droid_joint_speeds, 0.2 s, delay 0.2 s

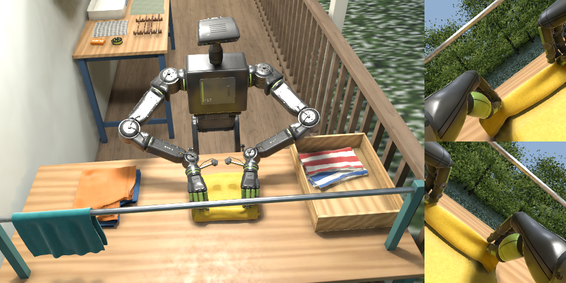R joints 72 38 -105 106 -19 -62 107, 580 -91 869, 63 12 -77, 76 13 64, 0, tips 18 34 125, 24 49 125, 4 48 126, -12 47 122, -28 49 110. L joints 75 35 -110 106 -16 -63 110, 579 74 870, 62 -13 -77, -76 13 -64, 0, tips 14 -39 124, 18 -47 124, 3 -52 127, -13 -47 122, -28 -49 110. Torso joints 391. Base. Camera 1586 -81 2119, -75 2 -66, 6 100 -3

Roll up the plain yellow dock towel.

[-0.12, 0.03, -0.01, 0.11, -0.21, -0.14, 0.05, 1.00, 0.000, 0.000, 0.000, 0.000, 0.000, 0.000, 0.000, 0.000, 0.000, 0.000, 0.000, 0.000, 0.000, 0.000, 0.000, -0.10, 0.03, -0.02, 0.11, -0.18, -0.13, 0.01, 1.00, 0.000, 0.000, 0.000, 0.000, 0.000, 0.000, 0.000, 0.000, 0.000, 0.000, 0.000, 0.000, 0.000, 0.000, 0.000, 0.000, 0.000, 0.000, 0.00]
